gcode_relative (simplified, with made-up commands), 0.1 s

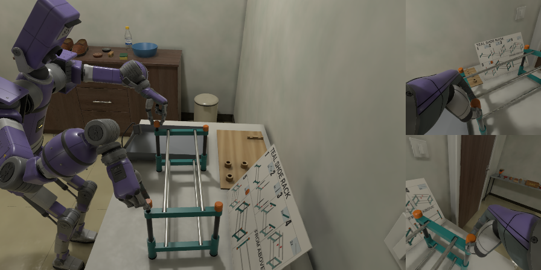R 649 -444 256, 37 15 -92, 35 -94 -1, 10, tips 16 29 124, 16 63 126, 7 44 63, -10 42 56. L 573 -24 254, 5 -38 -92, -99 -11 -1, 10, tips 16 -28 125, 16 -62 126, 7 -45 63, -10 -43 56. Base. Camera 834 -947 830, -7 83 -56, 99 11 4

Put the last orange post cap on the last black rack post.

T1 G91 G1 X0.0 Y0.0 Z0.0 A0.0 B0.0 C0.0 S0.0
T2 G91 G1 X0.0 Y0.0 Z0.0 A0.0 B0.0 C0.0 S0.0
